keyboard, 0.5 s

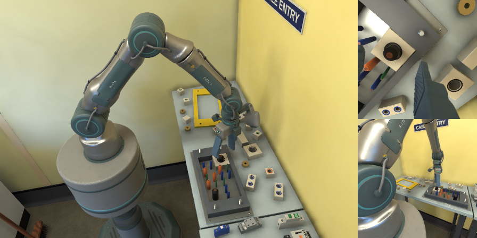R 122 887 783, 1 100 -2, 84 0 55, 73. Base. Camera 973, -7 67 74, 99 11 0

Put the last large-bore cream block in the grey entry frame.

> d17 r1 w4 q40
